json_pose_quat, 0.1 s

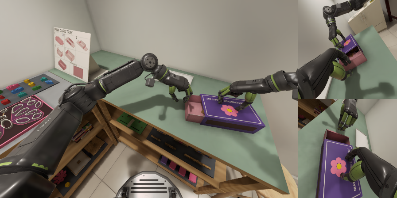R 396 -357 878, 1 -1 -100, 67 74 0, 50, tips 15 14 125, 24 80 125, 7 79 125, -10 41 66, -21 39 59. L 431 -151 874, -6 -29 -96, 19 94 -29, 20, tips 15 -29 124, 24 -64 126, 6 -64 125, -10 -41 66, -21 -39 59. Base. Head 0 45. Camera 102 -2 1204, 71 0 -71, 0 -100 0
{"right": {"position": [0.396, -0.357, 0.878], "rotation": [0.003, 0.360, 0.933, -0.002], "gripper": 0.050, "thumb": [0.015, 0.014, 0.125], "index": [0.024, 0.080, 0.125], "middle": [0.007, 0.079, 0.125], "ring": [-0.010, 0.041, 0.066], "little": [-0.021, 0.039, 0.059]}, "left": {"position": [0.431, -0.151, 0.874], "rotation": [0.015, -0.098, -0.984, 0.148], "gripper": 0.020, "thumb": [0.015, -0.029, 0.124], "index": [0.024, -0.064, 0.126], "middle": [0.006, -0.064, 0.125], "ring": [-0.010, -0.041, 0.066], "little": [-0.021, -0.039, 0.059]}, "base": [0.000, 0.000, 0.000], "head": [0.000, 0.784]}

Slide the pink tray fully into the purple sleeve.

{"right": {"position": [0.395, -0.358, 0.876], "rotation": [0.003, 0.360, 0.933, 0.000], "gripper": 0.052, "thumb": [0.015, 0.013, 0.124], "little": [-0.022, 0.040, 0.059]}, "left": {"position": [0.433, -0.142, 0.851], "rotation": [0.022, -0.097, -0.973, 0.208], "thumb": [0.015, -0.030, 0.124], "index": [0.023, -0.064, 0.126], "little": [-0.021, -0.039, 0.060]}}
